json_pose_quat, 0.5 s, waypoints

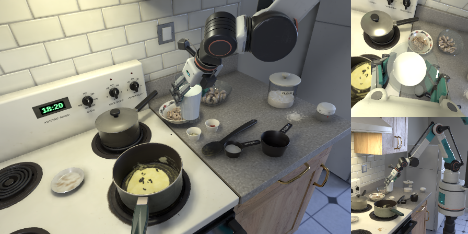R 693 -58 230, 39 -42 -82, -73 -69 0, 82. Camera 554 569 589, 24 -79 -57, -97 -24 -7
{"arm": {"position": [0.693, -0.058, 0.230], "rotation": [0.120, 0.877, -0.377, 0.273], "gripper": 0.082}}

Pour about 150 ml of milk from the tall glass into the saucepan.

{"arm": {"position": [0.735, 0.060, 0.234], "rotation": [0.075, 0.893, -0.346, 0.276], "gripper": 0.072}}
